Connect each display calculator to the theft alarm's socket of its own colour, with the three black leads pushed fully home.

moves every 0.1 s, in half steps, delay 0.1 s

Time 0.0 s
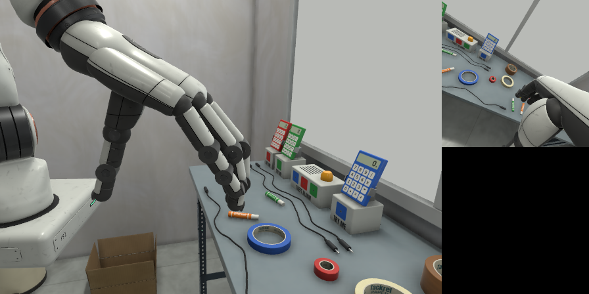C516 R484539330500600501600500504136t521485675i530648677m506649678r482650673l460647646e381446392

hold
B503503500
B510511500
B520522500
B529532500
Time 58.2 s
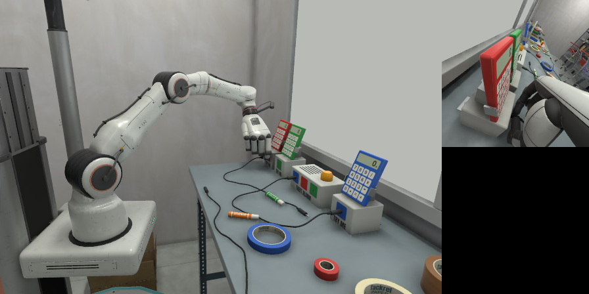C516 R546594522511599501513500401000t523552653i527581656m509564589r486561579l469560572e460516477

R488474492t501492501i498508500m500499508
R483456479500506500500t501495501i499506500m500497511r500497508l500498506
R485444458500512500500m500498510r500498505l501497508
R496452432500520500500m499500508r500496506l501498505
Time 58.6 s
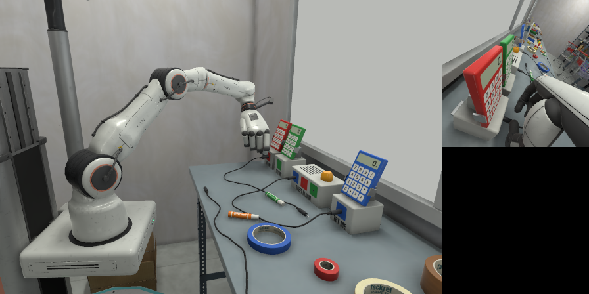C516 R543588519512599501510500401008t524545654i525588656m509561598r486559585l468558576e459513475

R505466410500526502500m499501505r500499507l501500502
R511480402500530502500l501500502
R511486400498532502500i500499500m500500502r500501505
R511492398498532502500l500500502
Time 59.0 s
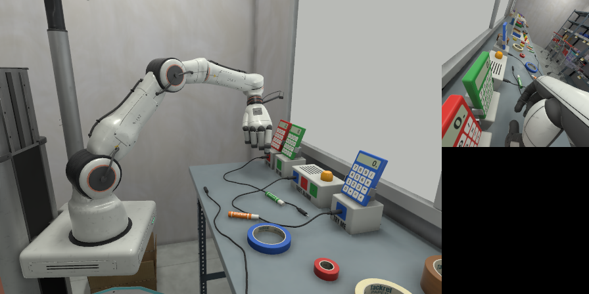C516 R545581500511599500490501400009t524545654i525589656m509562604r486557592l469557581e459506466

R513494396498532502500l500500502
R515496395498532500500
R513500398498532500500
R513502398498532502500l501499501
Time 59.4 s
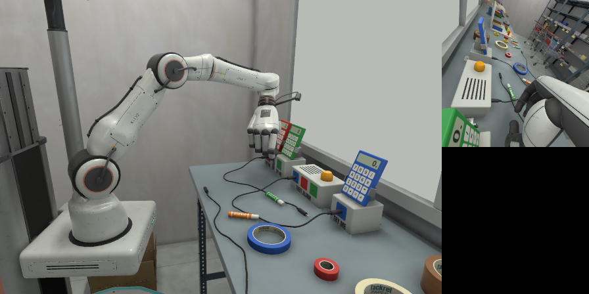C516 R548580475510599497464501407008t524545654i525588656m509561605r486557594l469556583e462503455

R513506398498532502500
R513514400500532500500
R513520402500532500500
R513528402498532500500
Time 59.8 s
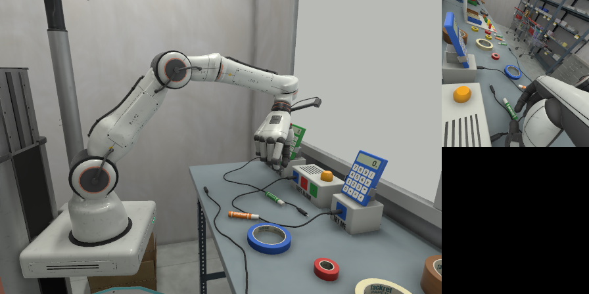C516 R551583453509599495442501418008t524545654i525588656m509561605r486557594l470556584e467503447

R511534406498530500500
R509538418500528500500
R508536432500524500500
R506528450498518500500
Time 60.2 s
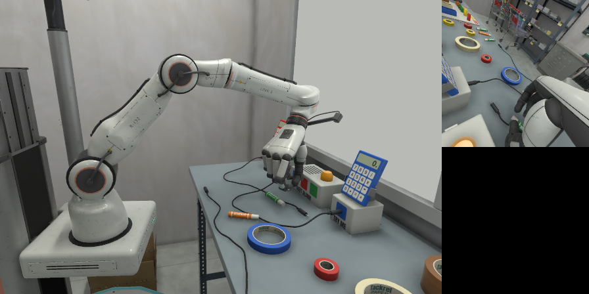C516 R554592435507600493426500433008t524545654i525588656m509561605r486557594l470556584e473506440

R503516468498510500500
R499506484
R498500496500502500500
R498498500
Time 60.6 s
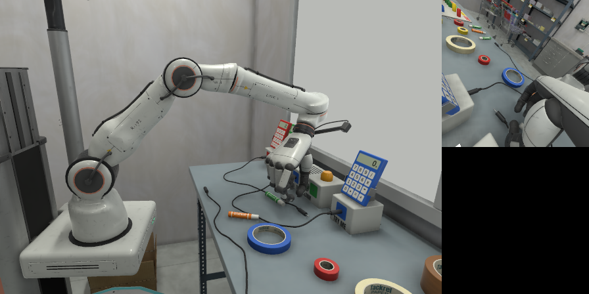C516 R554594430506599492423500436008t524545654i525588656m509561605r486557594l470556584e474507438

hold
R500500498
R504504494500502500500t501503499i500497499m500500499r500500499
R508510488500506498500t501501500i500499500m500501500r499500500
R513524482500510498500t501503499i500497499m500501499r500500499l500500499
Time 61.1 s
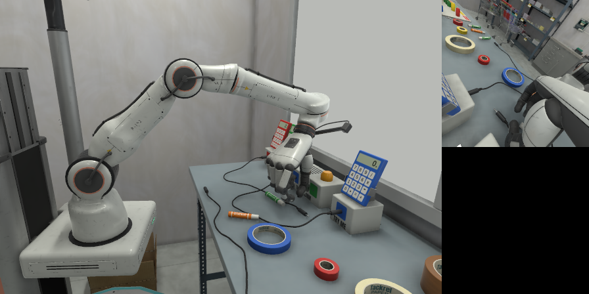C516 R555595430506599492422500438006t524546654i525587656m509561605r486557594l470556584e476509438

R517534479500510500500t500499501i500500501m500500501r500500501l500500501
R512534486500508500500m500500501
R504526494
R502522496
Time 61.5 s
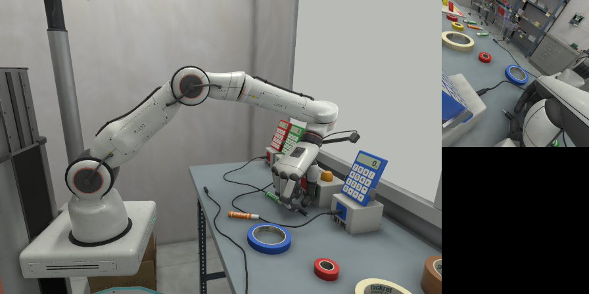C516 R558601427507599492418501443005t523548654i525587657m509561605r486557594l470555585e479512437

R502516498r500500499
R500506500t502497501
hold
Rt502496500i499501500
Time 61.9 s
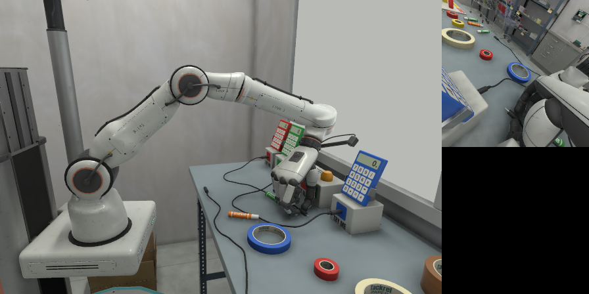C516 R558604426508599492418502442005t524548655i525587656m509562605r486557594l470556585e479512437

hold
Rt502496500
hold
Rt501500501i500499501
Rt500504501i500496501
hold
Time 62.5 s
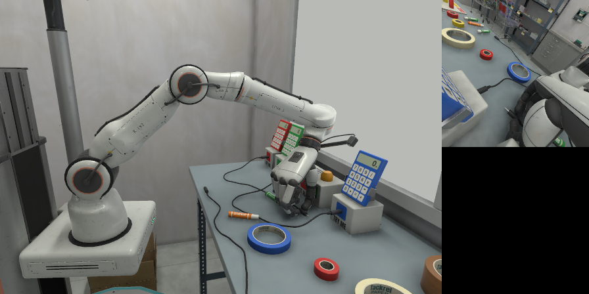C516 R558604426509599492418502442005t524548654i525587656m509562605r486557594l470556585e479512436

Rt500504500i500496500
Rt500503500i500495500
Rt500497500i500499500
Rt501506496i501492496m500500498r500500498l501500498
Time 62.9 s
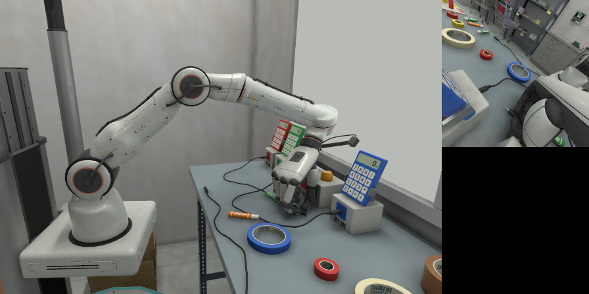C516 R558604426507599491418501443000t524553655i526582656m509562605r486557594l470556585e480513437

R498502498t503516491i503484491m500500495r500500496l501500496
R500500500t504523487i505478487r500500496
Rm500500495r500500496l501501496
Rt504522489i504478488m500500496r500500496l501501496
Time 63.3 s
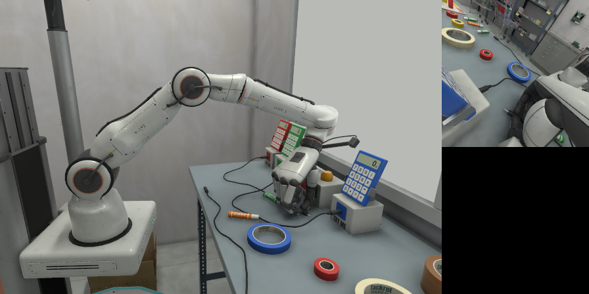C516 R558604426507599491418501443000t524555653i526580655m509562601r486557590l470556582e480513437

Rm500500496r500500496
Rm500500496r500501496l500501497
Rt505522488i504478487m500500496r500501496l500501497
Ri503478486m500500496r500501496l500501497
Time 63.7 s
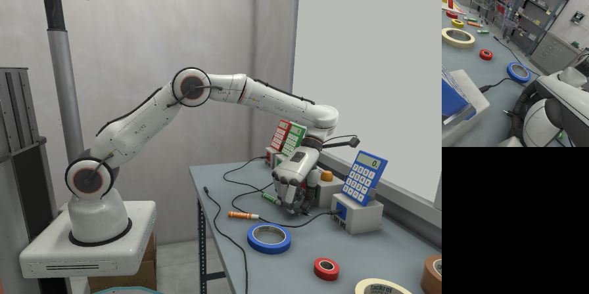C516 R558604426507599491418500443000t523556653i528579656m509562595r486557585l470557577e480513437

R498498500m500500496r499501496l500501497
R498486500500498502500
R500468500500494500500m500501497r499502498l500501498
R502440502500486500500
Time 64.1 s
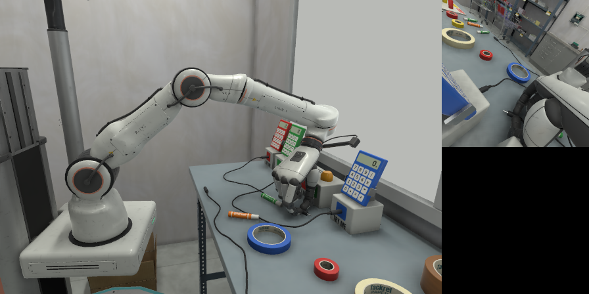C516 R558603426506599491418500442000t523556653i527579656m509562591r486558581l469558574e480513437

R502418506500480500500
R502410510500472500500m500501500r500502499
R504406510498464500500
R502404512498462500500
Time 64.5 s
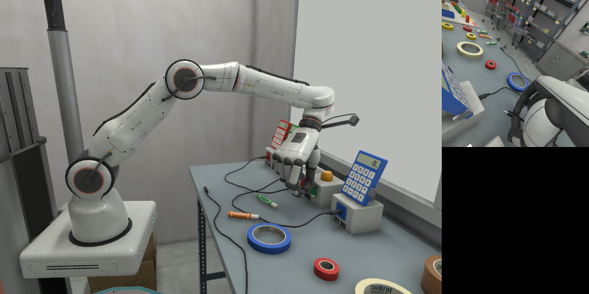C516 R559587428508599493428501430000t523555653i527579656m509563589r486560580l469559573e475507437

R496406514498462500500
R483410517500464500500
R465422519500464500500
R441452526498462500500
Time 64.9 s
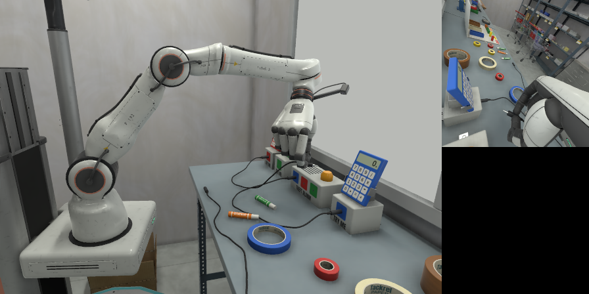C516 R559567431509599495451500413000t523555653i527579656m509564589r486561580l469559573e465499438

R425488530498462500500
R429528530500464500500
R443558530500464500500
R465578531500464500500
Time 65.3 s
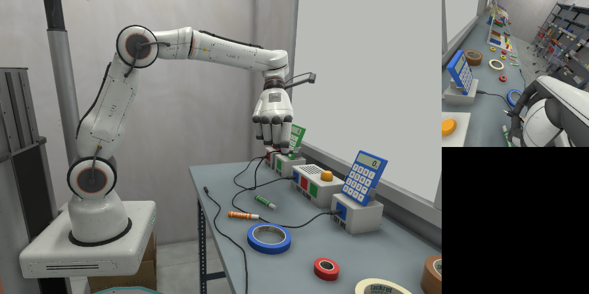C516 R545564438511599498479500402000t523555653i527579656m509564589r486561580l469559573e444488436

R483584531500464500500
R497582524500466502500
R505576520502468500500
R506554514502476500500
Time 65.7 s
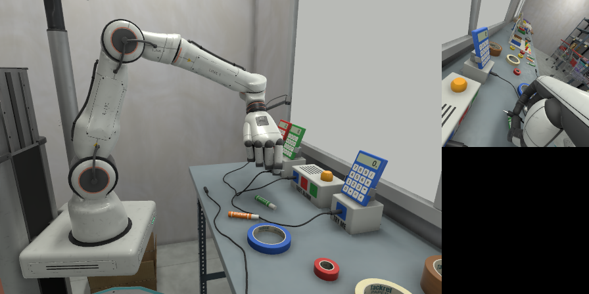C516 R540582444510599500506499400000t523555653i527579656m509564589r486561580l469559573e438486436

R502532508502486500500
R500512504
R500502500t506522488
hold
